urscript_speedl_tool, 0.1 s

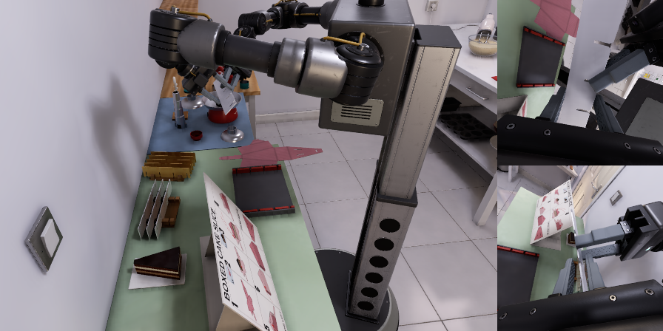R -83 448 1057, -30 47 -83, -69 -71 -16, 20. L -96 453 1017, 69 71 16, 69 -70 16, 49. Base. Camera 851, -2 59 81, 100 3 0

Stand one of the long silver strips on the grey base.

speedl(in_tool([0.000, 0.000, 0.000, 0.00, 0.00, 0.00]), a=5) # right
rq_move(209) # right
speedl(in_tool([0.000, 0.000, 0.000, 0.00, 0.00, 0.00]), a=5) # left
rq_move(163) # left
set_base([0.000, 0.000, 0.00])
